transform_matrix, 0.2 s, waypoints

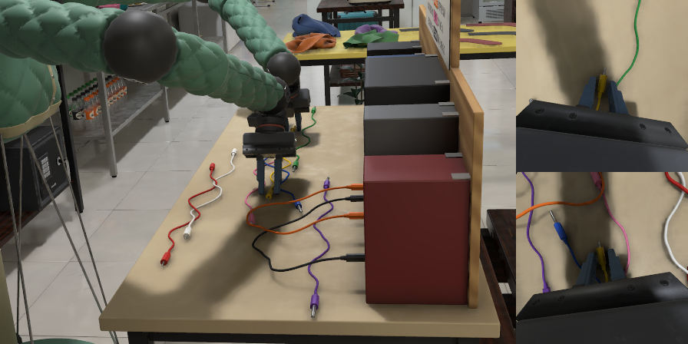R 713 -124 16, 0 -50 -87, -100 0 0, 23. L 712 377 15, 2 50 -87, 100 -3 0, 23. Base. Camera 946 -1605 567, -16 93 -32, 99 15 -7
right matrix: -0.004 -1.000 0.004 0.713 -0.867 0.001 -0.498 -0.124 0.498 -0.005 -0.867 0.016; gripper: 0.023
left matrix: 0.028 0.999 0.018 0.712 0.865 -0.033 0.501 0.377 0.501 0.001 -0.865 0.015; gripper: 0.023
base: 0.000 0.000 0.000

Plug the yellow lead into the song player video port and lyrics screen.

right matrix: -0.014 -1.000 -0.008 0.714 -0.867 0.016 -0.498 -0.124 0.498 0.000 -0.867 0.015; gripper: 0.000
left matrix: 0.039 0.999 0.017 0.712 0.867 -0.042 0.496 0.377 0.497 -0.005 -0.868 0.016; gripper: 0.000
